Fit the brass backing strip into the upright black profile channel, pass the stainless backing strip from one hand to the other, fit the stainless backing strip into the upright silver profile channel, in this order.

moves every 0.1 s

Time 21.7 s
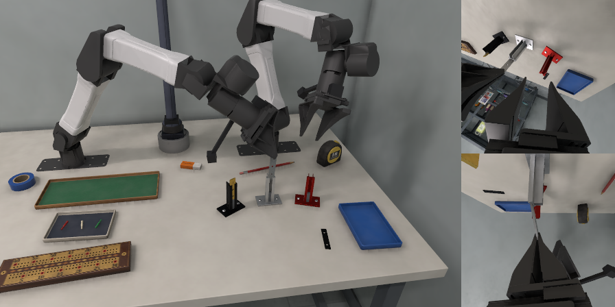C532 R530602420583555498486524596002 L550600433471579446593538504040

R494508500515498498500
R494508500
R495508502
hold
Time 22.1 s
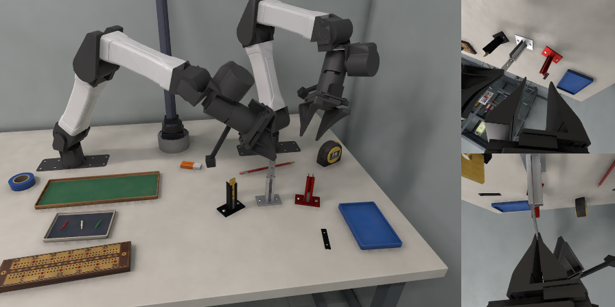C532 R529603418586552505485515598002 L550600433471579446593538504040

R496506505504500502500
hold
hold
R499502501507499498500
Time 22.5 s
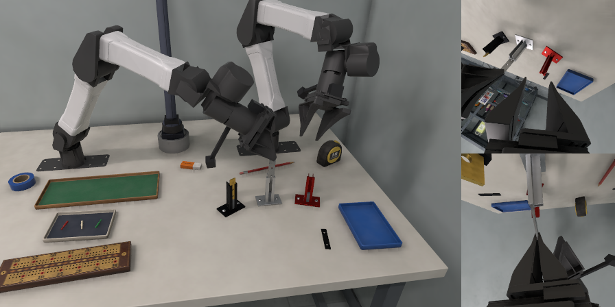C532 R529603418586551505486515598002 L550600433471579446593538504040

R501500497510499494500
R503505497510499494500
R503511496
R502519498503500498500
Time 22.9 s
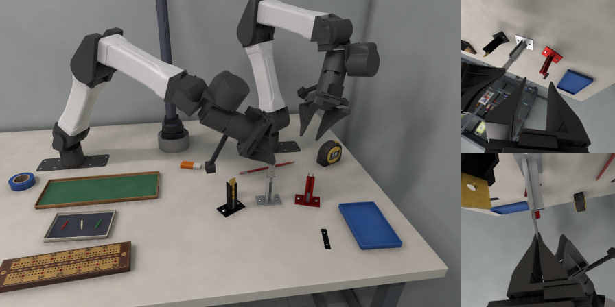C532 R529606417588547510486505599002 L550600433471579446593538504040

R500523499502500499500
R499521500502500501500
R499517502
R499513502501499502500
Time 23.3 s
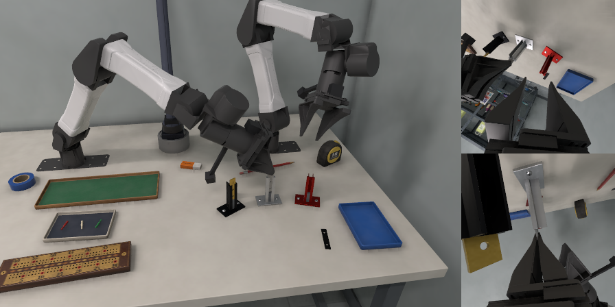C532 R529613416588547510487504599002 L550600433471579446593538504040

R498510501
hold
hold
R499505501501500501533
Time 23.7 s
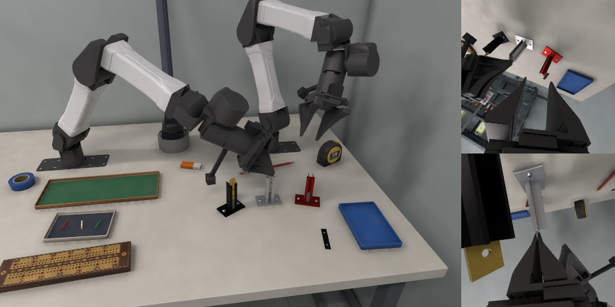C532 R529613416588547511486504599002 L550600433471579446593538504040

R500501500500500500500
hold
R500499500
R500492500
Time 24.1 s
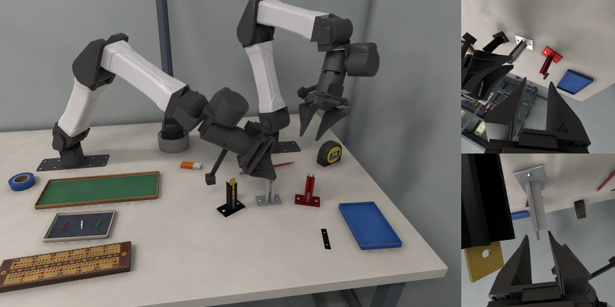C532 R529613416588546511486504599035 L550600433471579446593538504040

R500482500
R499474501
R496469501
R488466500500500501500
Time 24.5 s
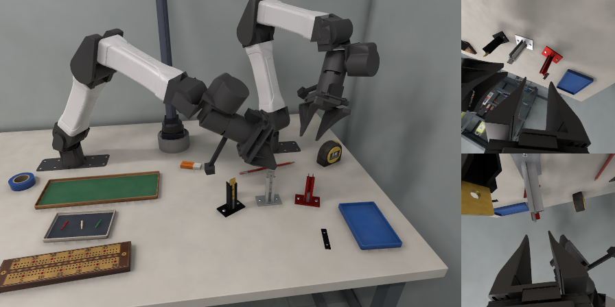C532 R528604416588547511486504599035 L550600433471579446593538504040

R479465499
R473469498
R471475497
R476483498
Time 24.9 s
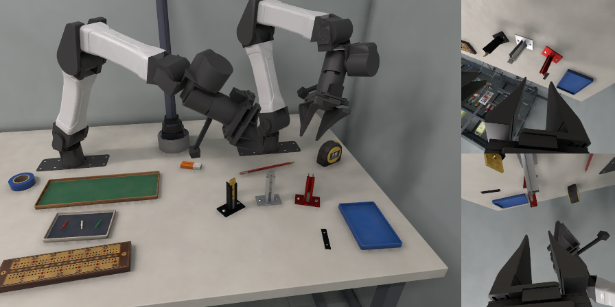C532 R519593415588547511486504599035 L550600433471579446593537504040

R483490499
R491495499
hold
R498499501
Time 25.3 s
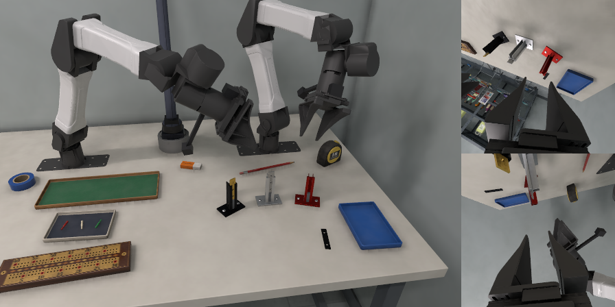C532 R516591415587547510486503599035 L550600433471579446593537504040

hold
hold
hold
hold
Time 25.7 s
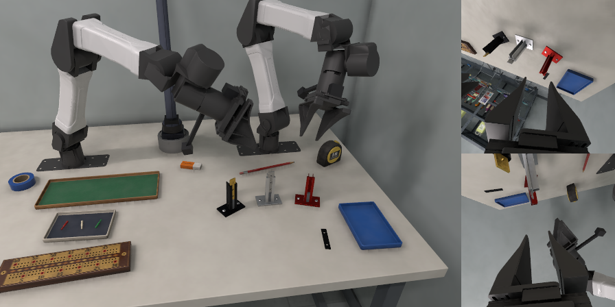C532 R516591415587547510486504599035 L550600433471579446593537504040

hold
hold
hold
hold
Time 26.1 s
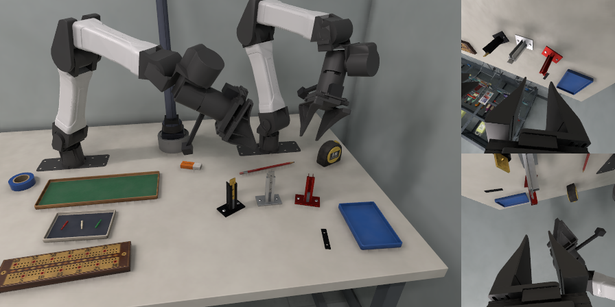C532 R516591415587547510486504599035 L550600433471579446593537504040

done
